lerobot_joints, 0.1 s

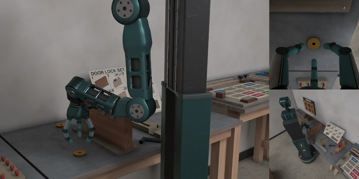R joints 34 -12 121 -34 -87 -125, 258 -194 75, 0 0 -100, 8 100 0, 61, tips 0 -39 153, 33 19 152, -33 19 153. Torso joints 698. Base. Camera 324 1139 592, -21 -95 -23, -98 22 0
{"j1.pos": 33.7, "j2.pos": -12.0, "j3.pos": 121.4, "j4.pos": -34.4, "j5.pos": -87.5, "j6.pos": -124.7, "grip.pos": 41, "thumb_x.pos": 0.0, "thumb_y.pos": -38.5, "thumb_z.pos": 152.6, "index_x.pos": 33.4, "index_y.pos": 19.3, "index_z.pos": 152.2, "middle_x.pos": -33.4, "middle_y.pos": 19.3, "middle_z.pos": 152.6, "t1.pos": 698.4, "forward.pos": 0.0, "left.pos": 0.0, "turn_left.pos": 0.0}

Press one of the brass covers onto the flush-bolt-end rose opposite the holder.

{"j1.pos": 33.7, "j2.pos": -12.0, "j3.pos": 121.3, "j4.pos": -34.4, "j5.pos": -87.5, "j6.pos": -124.7, "grip.pos": 41, "thumb_x.pos": 0.0, "thumb_y.pos": -38.6, "thumb_z.pos": 152.6, "index_x.pos": 33.7, "index_y.pos": 19.1, "index_z.pos": 152.2, "middle_x.pos": -33.3, "middle_y.pos": 19.5, "middle_z.pos": 152.5, "t1.pos": 698.4, "forward.pos": -0.1, "left.pos": 0.0, "turn_left.pos": 0.0}
